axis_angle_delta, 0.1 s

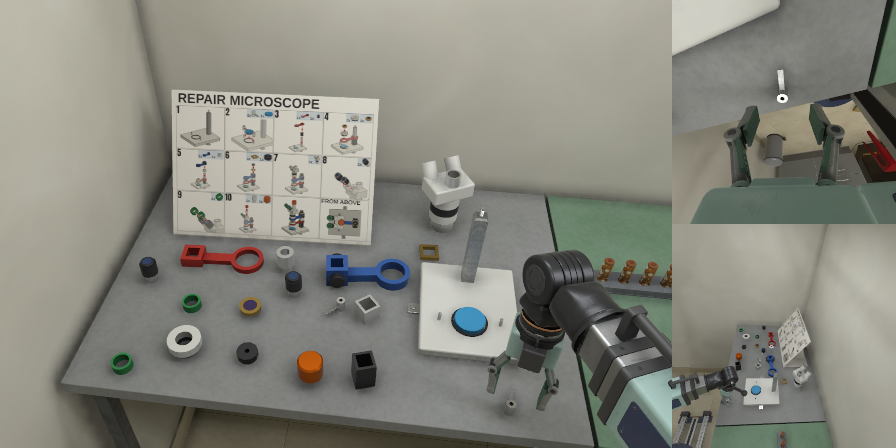R 263 -413 60, 5 17 -98, -96 27 0, 65. Base. Camera 486 142 891, 9 -73 -67, -99 -12 1

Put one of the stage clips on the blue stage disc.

position: -0.1 0.1 -0.9; rotation: 0.73 0.20 -0.66 0.8
base: 0.0 0.0 0.0
